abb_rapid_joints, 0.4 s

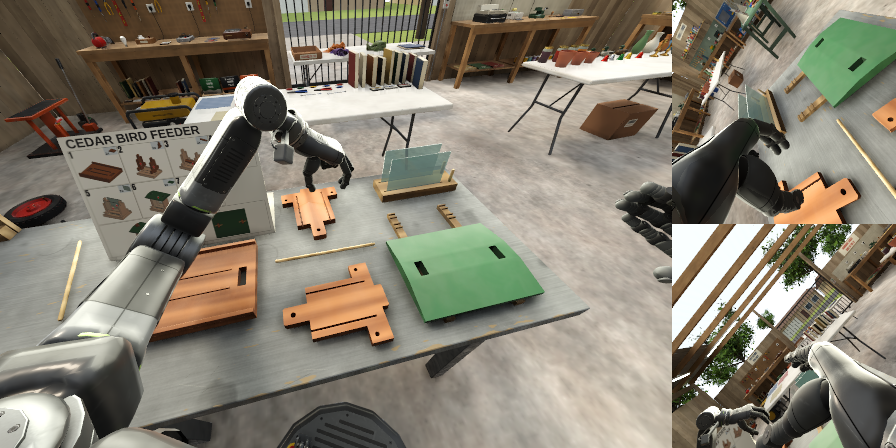R joints -3 44 35 129 115 -41 45, 388 -272 282, 18 98 11, 96 -20 19, 96, tips 15 -12 123, 21 106 124, 4 106 125, -13 107 122, -28 104 102. L joints 70 34 -33 97 69 -93 -19, 547 170 159, 15 9 -98, -51 86 0, 56, tips 15 -11 124, 24 -82 125, 6 -82 125, -10 -40 66, -22 -39 59. Torso joints 230. Base. Head 16 40. Camera 123 22 480, 67 21 -71, 27 -96 -3
T_ROB_R: MoveAbsJ [-3.4,44.0,34.8,128.9,114.5,-41.4,45.3], vmax, fine, tool0;
T_ROB_R: g_MoveTo 96.0;
T_ROB_R: Set_thumb [14.9,-12.0,123.1];
T_ROB_R: Set_index [21.1,105.6,124.2];
T_ROB_R: Set_middle [3.9,106.2,125.3];
T_ROB_R: Set_ring [-12.6,106.7,121.6];
T_ROB_R: Set_little [-28.2,104.4,102.2];
T_ROB_L: MoveAbsJ [69.6,33.9,-32.7,97.2,69.4,-93.3,-18.6], vmax, fine, tool0;
T_ROB_L: g_MoveTo 56.1;
T_ROB_L: Set_thumb [14.9,-11.2,124.3];
T_ROB_L: Set_index [23.7,-82.2,125.2];
T_ROB_L: Set_middle [6.0,-82.4,125.3];
T_ROB_L: Set_ring [-9.6,-40.5,65.9];
T_ROB_L: Set_little [-21.5,-39.0,59.4];
Set_torso [230.3];
Set_base [0.0,0.0,0.0];
Set_head [15.6,39.8];

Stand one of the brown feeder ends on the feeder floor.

T_ROB_L: MoveAbsJ [68.1,37.6,-30.3,99.5,72.0,-94.3,-19.5], vmax, fine, tool0;
T_ROB_L: g_MoveTo 56.0;
T_ROB_L: Set_thumb [15.0,-11.1,124.3];
T_ROB_L: Set_index [23.7,-81.9,125.3];
T_ROB_L: Set_middle [6.0,-82.5,125.3];
T_ROB_L: Set_ring [-9.6,-40.5,65.8];
T_ROB_L: Set_little [-21.3,-39.0,59.4];
Set_base [-0.2,-0.2,0.0];
